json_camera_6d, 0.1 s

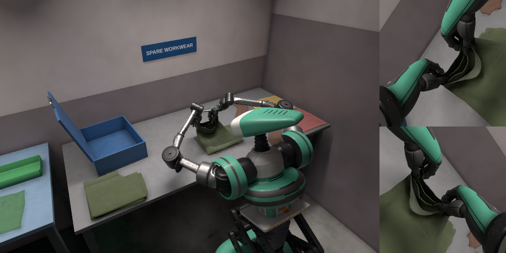R 164 -34 1654, 7 83 56, -71 -36 61, 0, tips 16 56 122, 21 70 126, 4 67 125, -12 62 122, -27 65 109. L 52 0 1613, 1 84 55, 5 54 -84, 0, tips 17 -56 122, 22 -70 125, 4 -62 125, -12 -60 122, -27 -62 109. Base. Camera 1003, -4 -84 -55
{"right": {"position": [0.164, -0.034, 1.654], "rotation": [-0.702, 0.438, -0.561, -0.709, -0.356, 0.609], "gripper": 0.000, "thumb": [0.016, 0.056, 0.122], "index": [0.021, 0.070, 0.126], "middle": [0.004, 0.067, 0.125], "ring": [-0.012, 0.062, 0.122], "little": [-0.027, 0.065, 0.109]}, "left": {"position": [0.052, 0.000, 1.613], "rotation": [0.999, -0.033, 0.041, 0.052, 0.544, -0.837], "gripper": 0.000, "thumb": [0.017, -0.056, 0.122], "index": [0.022, -0.070, 0.125], "middle": [0.004, -0.062, 0.125], "ring": [-0.012, -0.060, 0.122], "little": [-0.027, -0.062, 0.109]}, "base": [0.000, 0.000, 0.000]}

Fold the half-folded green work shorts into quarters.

{"right": {"position": [0.157, -0.028, 1.677], "rotation": [-0.702, 0.445, -0.557, -0.709, -0.357, 0.609], "gripper": 0.000, "thumb": [0.019, 0.079, 0.108], "index": [0.020, 0.051, 0.120], "middle": [0.004, 0.060, 0.123], "ring": [-0.012, 0.063, 0.122], "little": [-0.027, 0.065, 0.109]}, "left": {"position": [0.047, 0.008, 1.635], "rotation": [0.998, -0.036, 0.047, 0.059, 0.545, -0.837], "gripper": 0.000, "thumb": [0.019, -0.078, 0.109], "index": [0.020, -0.052, 0.120], "middle": [0.004, -0.054, 0.121], "ring": [-0.012, -0.060, 0.122], "little": [-0.027, -0.062, 0.110]}, "base": [0.000, 0.000, 0.000]}
